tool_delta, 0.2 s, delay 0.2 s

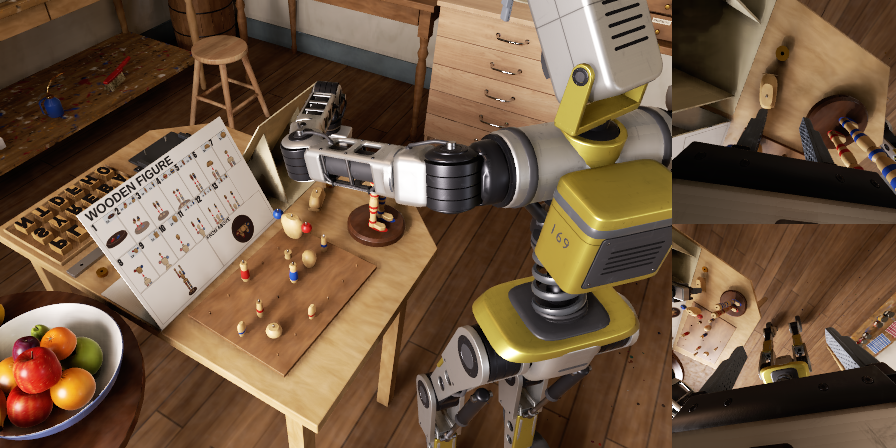R 393 437 1089, 0 100 0, 96 0 27, 110. L -17 857 1126, 1 100 -1, 96 -1 -29, 46. Base. Camera 983, 0 68 73, 100 0 0

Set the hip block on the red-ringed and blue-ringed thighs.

R500500500 L501467565500501490500 B500500500
